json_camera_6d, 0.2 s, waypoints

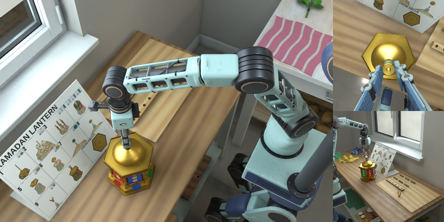R -133 90 1151, -1 59 81, -17 -80 58, 28. Base. Camera 1242, 1 -59 -81
{"arm": {"position": [-0.133, 0.090, 1.151], "rotation": [-0.986, 0.130, -0.105, -0.167, -0.797, 0.580], "gripper": 0.028}, "base": [0.000, 0.000, 0.000]}

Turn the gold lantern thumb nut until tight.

{"arm": {"position": [-0.134, 0.089, 1.151], "rotation": [-0.986, 0.129, -0.106, -0.167, -0.798, 0.580], "gripper": 0.039}, "base": [0.000, 0.000, 0.000]}
